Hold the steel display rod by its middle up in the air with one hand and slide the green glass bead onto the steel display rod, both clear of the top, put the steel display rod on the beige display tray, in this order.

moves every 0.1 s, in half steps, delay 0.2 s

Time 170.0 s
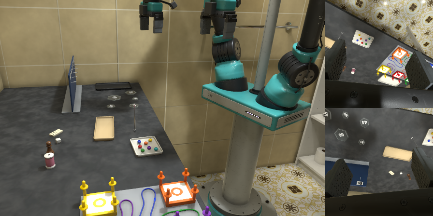C523 R487536541500600500557500418094 L541530477500600500556500417094

hold
R499502496500502498500 L495506497502498500500
R496506493501504494496 L488516495503496497495
R493514487499510488500 L481530490505492497500
R492518481500514482496 L474538488507490496497
R491522478498518476500 L470542487509488494500
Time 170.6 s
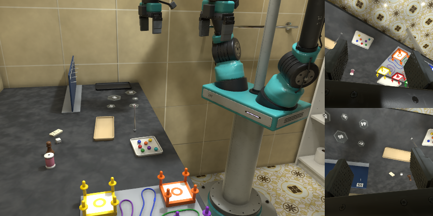C523 R486537540503600500555498416090 L539532477501600501557500418089

R488526474497520472497 L468546485509486494497
R487528470499520469500 L466548485509486496500
R486528468499520469496 L465550484509486494497
R487526470499522471500 L467548483509488494500
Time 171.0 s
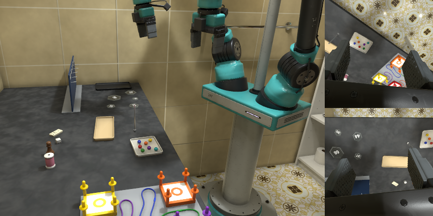C523 R484542535522598497541488410083 L533542474505600508565503424083

R487526472499522471496 L468548485509488496496
R487526470497522470500 L465548484509486496500
R486526468497522470496 L465546484509486494497
R484526469499522471500 L467548483509486494500
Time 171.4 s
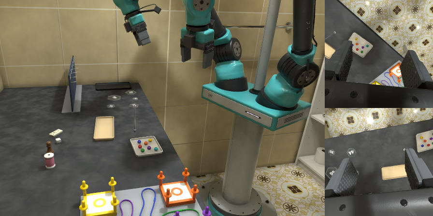C523 R481548528542590491522480405075 L525553470508598516573505432076

R485526471499520471497 L466548485509486494497
R487524470497520472500 L467546483509486494500
R486526468497522470496 L465548484509488496496
R484524469499522469500 L468548485509488496500
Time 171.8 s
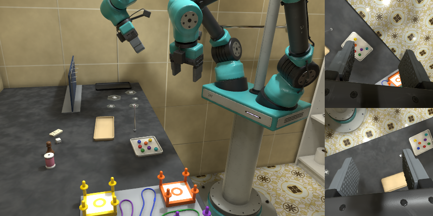C523 R478553521559579481501476403068 L518563467511597524580505440070

R482526469499522469496 L465548484509486494497
R484526467497522472500 L465546484509486494500
R484524469497522472496 L465548484509486496497
R484522469499522469500 L465548484509486496500
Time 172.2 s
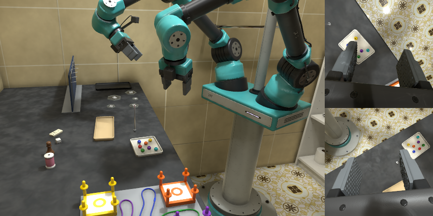C523 R474559514571563469480477405060 L510574463513594532586506449063

R482526469499522469497 L465548484509486494496
R482528469497522470500 L468548485509488494500
R482530467497522470496 L466548485509486496497
R482536467499522471500 L465548484509486496500
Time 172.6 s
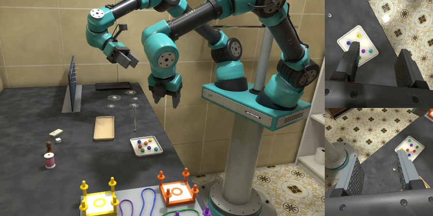C523 R471564507577546457460483410053 L503585460513591539591505459056

R482544467499522471497 L465548482509486494497
R482558469497522472500 L465548484511486493500
R486574468498520474500 L466546485509488496497
R490590474499516480500 L468546485509488496500
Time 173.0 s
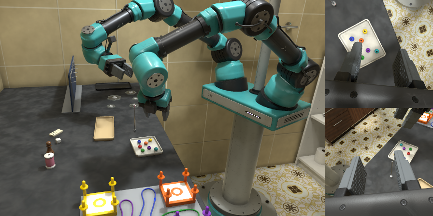C523 R467573500578528443443493418046 L495595457513587547595503469050

R496598484499508488500 L468544485509488494500
R502598491499504494500 L473538488507488494500
R505594495 L477530491505490497500
R505572497 L486518493
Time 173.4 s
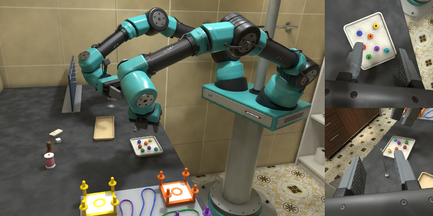C523 R465593495575517436435500424046 L488605453512583554598500478047

R504550499 L495508497502498500497
R502524500 L500500500500500500497
hold
R500502500
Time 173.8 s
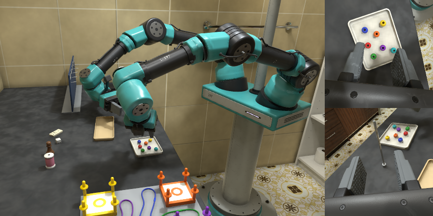C523 R466607494575517436435500424046 L485608452511582556598500482044

hold
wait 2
R510504491500500500493 L499508502500500500493
R520510481500500500478 L499516502500500500479
R536516469 L499530504
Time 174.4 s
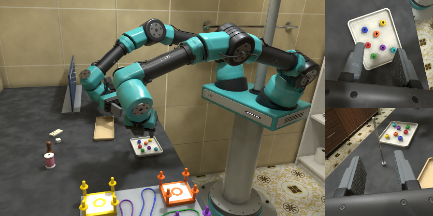C523 R466608494574517436435500424046 L485608452511582556598500481043

R545518463500500500483 L497538505500500502490
R539514466 L499534502
R526508478500500502496 L500522500
R514502489
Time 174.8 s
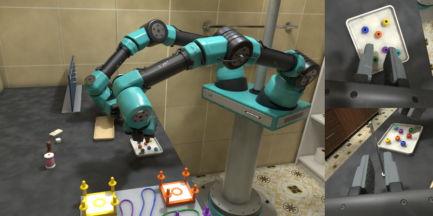C523 R474611487575517436435500424018 L485615453511582556598500481020

R507500494500500500500
L500500500
hold
R500500500500500500486
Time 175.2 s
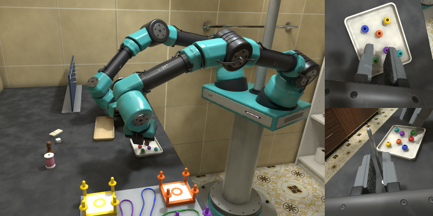C523 R477612485575517436435500424014 L485617453510582556598500481020

hold
hold
hold
hold
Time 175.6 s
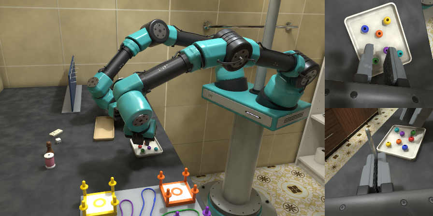C523 R477612485575517436435500424003 L485617453510582556598500481020

hold
R500490500
R500478498
R499458494500504500500 L500506500
R497446486500508500500 L500514500
R494448475500516500500 L500520500
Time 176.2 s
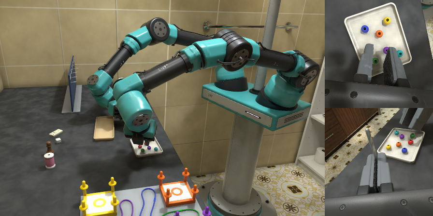C523 R477608484574517435434500424002 L485617453510582556598500481020

R492462465500524500500 L500524500
R493470463500526500500 L500522500
R494478465500524500500 L500516500
R494486475500518500500 L500510500
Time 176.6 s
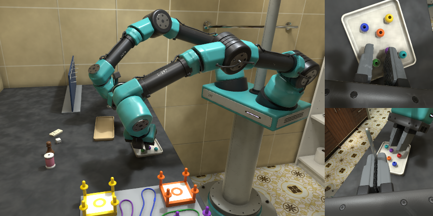C523 R475598478565517426425500434002 L485622453511582556598500481020

R495492487500512500500 L500506500
hold
R500500498
hold
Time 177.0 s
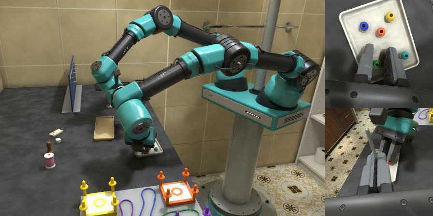C523 R474595474555517419417500444002 L485624453510582556598500481020

L500500500500500498488
hold
hold
hold
hold
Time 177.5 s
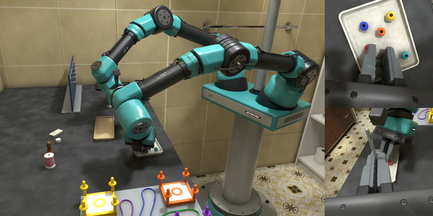C523 R474595474555517419417500444002 L485624453511582556598500481013

hold
L500488500
L498472500
L497448505500496500500
L495428512502494500500
L488412519500490502500
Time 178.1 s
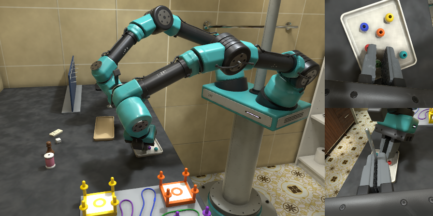C523 R474595474556517419417500444002 L485621453511582556598500481012

L484406526500488500500
L482402529500486500500
L480402529502484500500
L479404532502484500500
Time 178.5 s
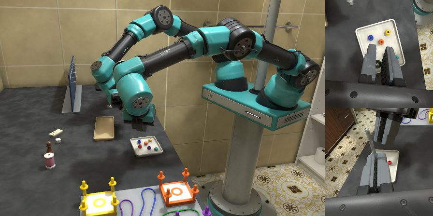C523 R474595474556517419417500444002 L483603457507582557599500488012

L478412538500486500500
L472426546500486500500
L469448551500488500500
L473472543500490500500
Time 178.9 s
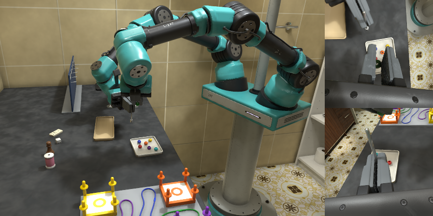C523 R474595474556517419417500444002 L478582465500582557600500500012

L482488529
L491500514
hold
L500500500
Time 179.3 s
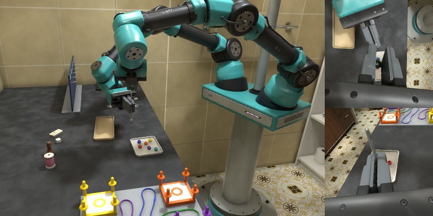C523 R474595474556517419417500444002 L473574474496582557600500507012

hold
hold
L501500504
L500502508
L498504511
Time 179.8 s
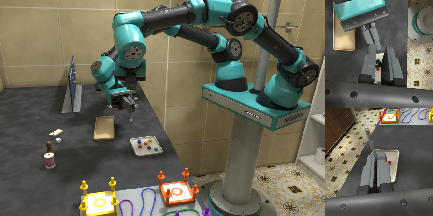C523 R474595474556517419417500444002 L472575475496582557600500507012

L498504509
L498502509
L498502511
L498504511
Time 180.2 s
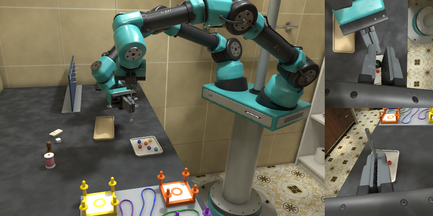C523 R474595474556517419417500444002 L472575477496582557600500507012

L498504511
L498504511
L498504511
L497506507
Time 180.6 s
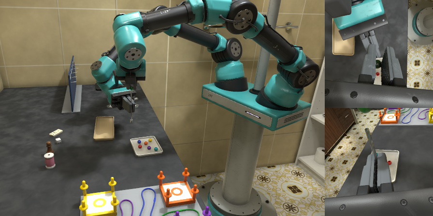C523 R474595474556517419417500444002 L472576479496582557600500507012

L499508504
L499512502
L500512502
L500512500
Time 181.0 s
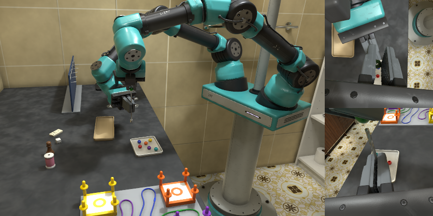C523 R474595474556517419417500444002 L471577481496582557600500507012

L500510500
L500512500
L500512500
L500512500
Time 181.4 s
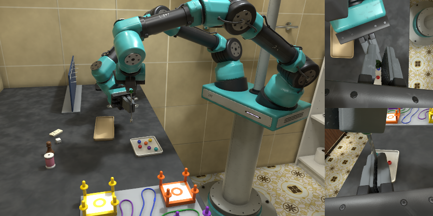C523 R474595474556517419417500444002 L471580481496582557600500507012

L500510500
L500510498
L500512498
L500512500
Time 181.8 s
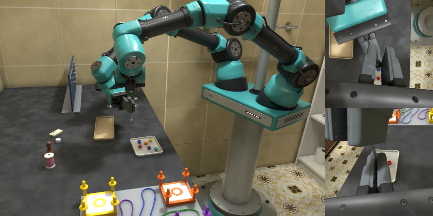C523 R474595474556517419417500444002 L471583481496582557600500507012

L500512500
L500512500500498500500
L500512500
L500510500
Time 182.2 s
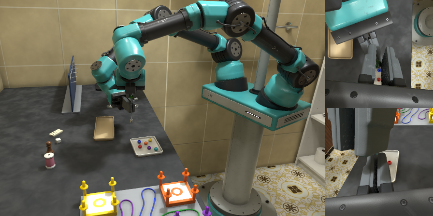C523 R474595474555517419417500444002 L471585481496582557600500507012

L500508500
L500506500
hold
hold
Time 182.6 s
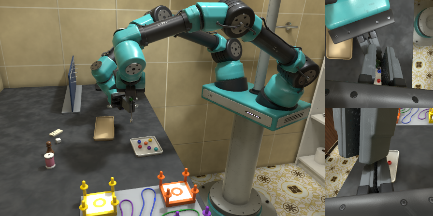C523 R474595474556517419417500444002 L471587481496582557600500508012

hold
L500498500500500500511
hold
L500500500
hold
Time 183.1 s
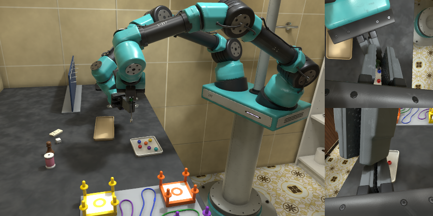C523 R474595474556517419417500444002 L471587481496582557600500508017

hold
hold
L504492491
L509482477500500500504
L516470461
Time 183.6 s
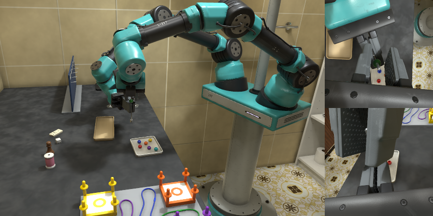C523 R474595474556517419417500444002 L471587481496582557600500508023

L523460447500500500506
R498502500504502501500 L534456434
R493504504511502504500 L546458425500500500504
R487508505518504508500 L552462424
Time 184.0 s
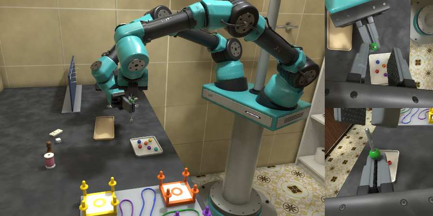C523 R474595474556517419417500444002 L474581473495582557600500508032

R481512507526506512500 L554462424500502500503
R478514509530508513500 L552466426
R476516510534508515500 L548470433
R476516510536508514500 L534480453
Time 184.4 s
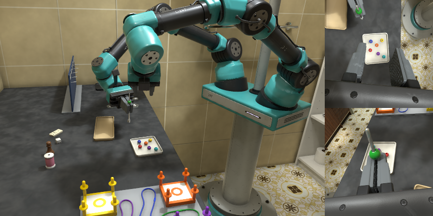C523 R472597475552531420416503446002 L485572456495582557600500508039

R476514510534508515500 L520488473
R474516512534508515500 L509494488
R474516512534508515500
R474516512535508516500
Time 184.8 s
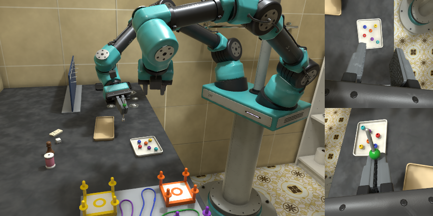C523 R466601477543555428412507453002 L493568445496582557600500507039

R474516512537510516500
R475516514536510514500
R475514514534508515500
R475514514534508515500
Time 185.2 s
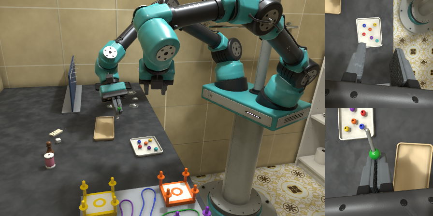C523 R460604480532576444408509461002 L493567444496582557600500507039

R475514514536508514500
R477514514537508516500
R475514514535508516500
R477514514534508515500
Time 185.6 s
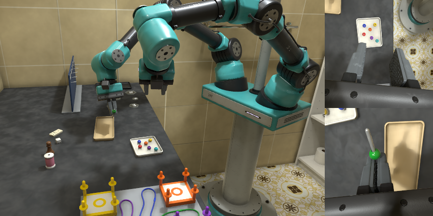C523 R455607483520591464405509469002 L493567444496582557600500507039

R477516514534508513500
R478518513532508513500
R481522515530508513500
R484524512529506512500
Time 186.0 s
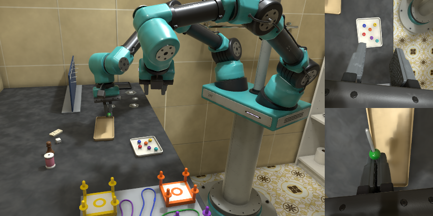C523 R449610486509599488403506477002 L493567444496582557600500507039

R486528510527506510500
R491530506520504508500
R497524505512502505500
R500514502
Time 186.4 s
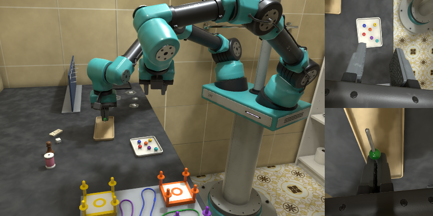C523 R446615489500600509401502483002 L493567444496582557600500507039

R500504500
hold
hold
R498512500
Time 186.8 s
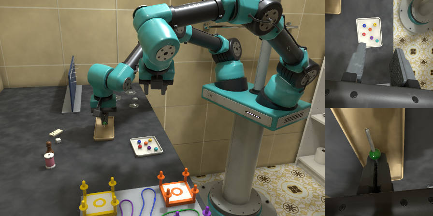C523 R445619490498599514401500484002 L493567444496582557600500507039

R496522499502498500500
R498524500
R500520500
R500514500
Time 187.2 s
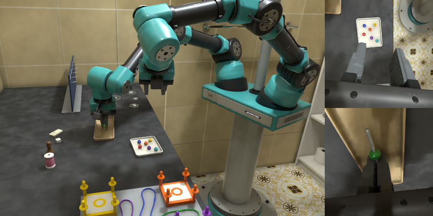C523 R445622489498599515401501483002 L493567444496582557600500507039

R500508500
hold
R500502500
hold
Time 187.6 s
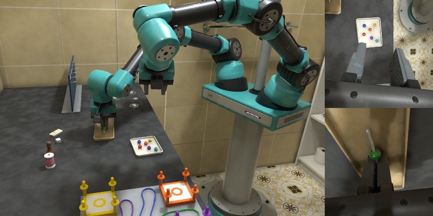C523 R445624490498599515401500483002 L493567444496582557600500507039

hold
R500500500500500500516
hold
hold
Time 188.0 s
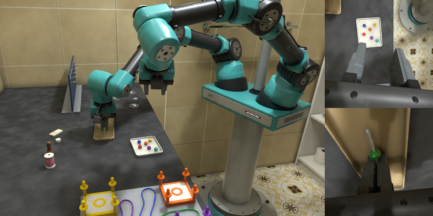C523 R445624490498599515401500483002 L493567444496582557600500507039

hold
R500498500
R499486502
R499472504498500500508
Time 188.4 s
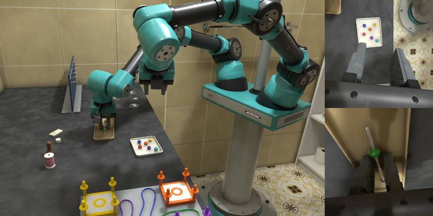C523 R445624490498599515401500483018 L493567444496582557600500507039

R500454502489500498500
R501438496481500496510
R500430490472500496500
R503432485468500495505
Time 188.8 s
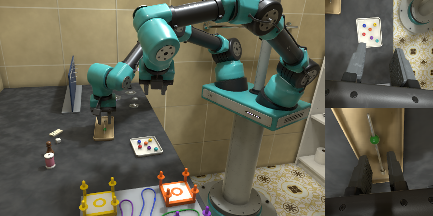C523 R445617490498600510401500483031 L493567445496582557600500507039

R502432483468500493500
R502440483470500493500
R502456489476500495500
R501474494487500497500
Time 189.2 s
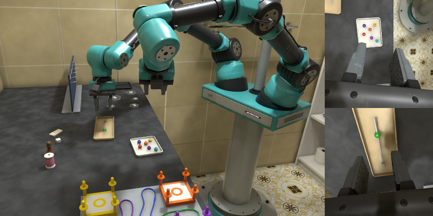C523 R445602487502599487401500483038 L493567444496582557600500507039

R501488498493500497500
R500496500498500499503
R500500500500500500500
hold
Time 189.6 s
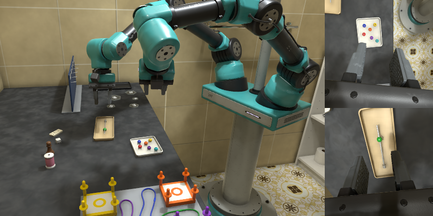C523 R445597485504597477401500483039 L493567445496582557600500507039

hold
hold
hold
hold
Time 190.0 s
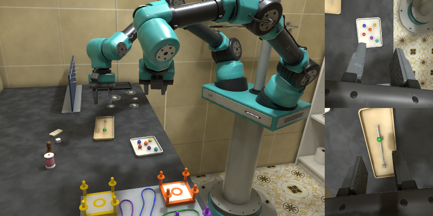C523 R445597485504597477401500483041 L493567445496582557600500507039

hold
hold
hold
hold
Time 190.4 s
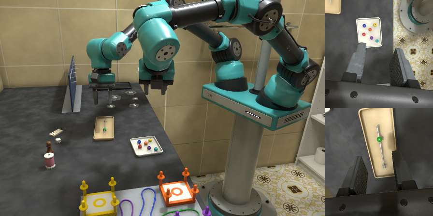C523 R445597485504597477401500483041 L493567445496582557600500507039

done
